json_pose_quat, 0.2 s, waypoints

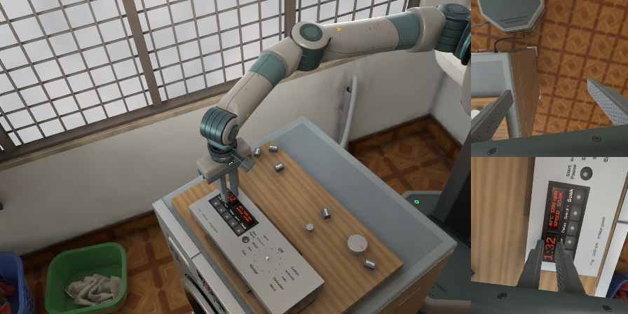R 798 -351 78, 0 0 -100, 100 -9 0, 20. L 509 262 268, 0 0 -100, 0 100 0, 128. Camera 1179 242 1049, -37 -53 -76, -76 64 -8
{"right": {"position": [0.798, -0.351, 0.078], "rotation": [0.001, 0.738, 0.675, -0.001], "gripper": 0.020}, "left": {"position": [0.509, 0.262, 0.268], "rotation": [0.001, 0.001, -1.000, 0.000], "gripper": 0.128}}

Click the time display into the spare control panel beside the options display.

{"right": {"position": [0.798, -0.351, 0.070], "rotation": [0.001, 0.739, 0.674, -0.001], "gripper": 0.000}}
